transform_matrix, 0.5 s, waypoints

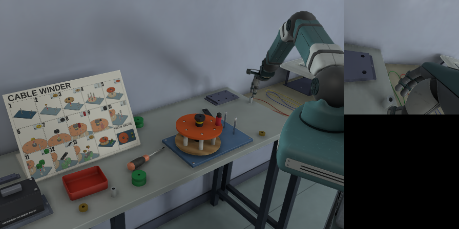R 428 -612 62, 13 4 -99, 32 -95 0, 32, tips 15 23 125, 24 70 125, 7 70 126. Base. Camera 41 937 787, 42 -76 -49, -86 -50 3
matrix: 0.937 0.323 0.131 0.428 0.320 -0.946 0.043 -0.612 0.138 0.001 -0.990 0.062; gripper: 0.032; thumb: 0.015 0.023 0.125; index: 0.024 0.070 0.125; middle: 0.007 0.070 0.126
base: 0.000 0.000 0.000

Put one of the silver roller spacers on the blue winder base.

matrix: 0.936 0.325 0.132 0.435 0.322 -0.946 0.045 -0.615 0.140 0.000 -0.990 0.025; thumb: 0.015 0.022 0.125; middle: 0.006 0.070 0.126
